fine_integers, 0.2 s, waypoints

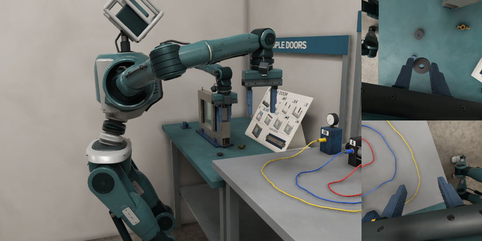R 459 -401 332, 0 0 -100, -100 0 0, 59. L 448 129 185, 1 0 -100, 98 18 1, 31. Base. Camera 152 -1419 546, 6 97 -22, 100 -7 -4
45947,-40056,33186,22148,-22248,-36,5885,44772,12904,18468,20117,24112,112,3080,0,0,0

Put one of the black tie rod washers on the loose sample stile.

45872,-40008,33167,22148,-22248,-23,5885,45193,18650,27205,20119,24115,1,2183,-2,0,0
